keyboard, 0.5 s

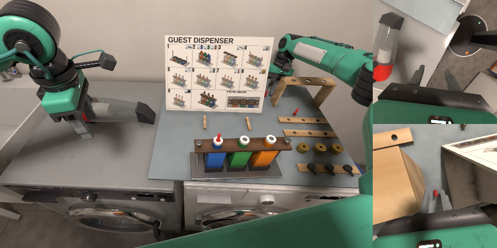R 383 523 652, -16 97 -18, -98 -14 11, 28. L -233 317 270, 0 100 0, 22 0 -97, 54. Base. Camera 568, 0 76 65, 100 0 0

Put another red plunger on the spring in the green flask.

R> a1 f2 s1 x28
